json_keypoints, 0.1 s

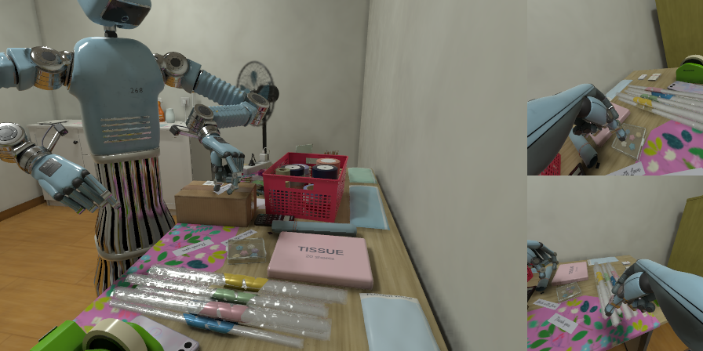R 471 -122 193, -16 59 -79, 97 26 1, 13, tips 17 63 127, 16 115 128, 7 70 82, -9 63 71, -21 60 63. L 492 156 177, 12 -22 -97, -97 -25 -6, 13, tips 17 -62 128, 16 -112 127, 7 -70 81, -9 -62 67, -21 -61 59. Camera 1232 -193 454, -81 52 -29, 54 84 -1
{"right": {"points": [489.2, -192.5, 287.6, 454.7, -125.8, 192.6, 486.6, -117.2, 192.8], "thumb": [16.7, 62.7, 127.3], "index": [16.3, 114.5, 127.6], "middle": [6.6, 69.9, 81.6], "ring": [-9.3, 63.1, 71.3], "little": [-20.6, 60.3, 62.9]}, "left": {"points": [477.8, 182.6, 292.9, 475.9, 151.7, 175.8, 507.5, 159.9, 177.7], "thumb": [17.4, -61.7, 127.7], "index": [16.3, -112.3, 127.3], "middle": [6.9, -69.7, 80.7], "ring": [-9.0, -62.5, 66.9], "little": [-20.8, -61.3, 58.5]}}

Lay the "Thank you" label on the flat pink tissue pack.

{"right": {"points": [489.1, -192.5, 287.2, 455.2, -125.7, 192.1, 485.9, -117.4, 192.3], "thumb": [16.3, 63.7, 126.8], "index": [16.3, 114.3, 127.6], "middle": [6.8, 69.0, 81.6], "ring": [-9.5, 63.3, 71.3], "little": [-19.9, 60.4, 62.7]}, "left": {"points": [464.4, 152.5, 255.2, 455.4, 131.6, 136.4, 486.0, 136.8, 137.2], "thumb": [16.1, -63.0, 127.1], "index": [16.3, -114.3, 127.3], "middle": [6.9, -68.7, 81.7], "ring": [-10.0, -63.0, 71.1], "little": [-20.0, -60.3, 62.5]}}
